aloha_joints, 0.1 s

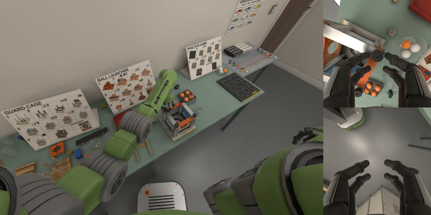R joints 70 -5 93 29 111 159 62, 233 -617 307, 0 0 -100, 93 -37 0, 32, tips 18 -24 146, 18 24 147, -18 24 147, -18 -24 147. L joints -27 35 35 24 39 -117 -62, 591 -68 169, -1 0 -100, 63 78 0, 32, tips 18 24 147, 18 -24 147, -18 -22 146, -18 22 147. Torso joints 827. Base. Camera 106 -8 843, 58 -4 -81, -6 -100 0
[-0.479, 0.617, 0.612, 0.424, 0.681, -2.036, -1.090, 0.25, 0.018, 0.024, 0.147, 0.018, -0.024, 0.147, -0.018, -0.022, 0.146, -0.018, 0.022, 0.147, 1.223, -0.092, 1.623, 0.509, 1.929, 2.768, 1.089, 0.26, 0.018, -0.024, 0.146, 0.018, 0.024, 0.147, -0.018, 0.024, 0.147, -0.018, -0.024, 0.147, 0.827, 0.000, 0.000, 0.000]

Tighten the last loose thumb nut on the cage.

[-0.464, 0.607, 0.650, 0.386, 0.667, -2.014, -0.628, 0.25, 0.018, 0.024, 0.147, 0.018, -0.023, 0.147, -0.018, -0.022, 0.146, -0.018, 0.023, 0.147, 1.224, -0.092, 1.625, 0.508, 1.929, 2.768, 1.088, 0.26, 0.018, -0.024, 0.146, 0.018, 0.024, 0.147, -0.018, 0.024, 0.147, -0.018, -0.024, 0.147, 0.826, 0.000, 0.000, 0.000]
